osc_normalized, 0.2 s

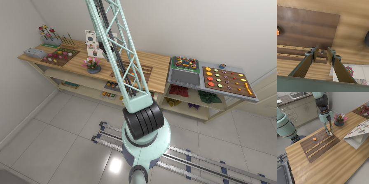R 502 -611 58, 2 -36 -93, 100 0 2, 39. Base. Camera 2 141 745, 18 -55 -81, -95 -31 0

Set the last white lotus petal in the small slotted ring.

[-0.003, -0.003, -0.001, 0.000, 0.000, 0.000, 0.99, 0.000, 0.000, 0.000]
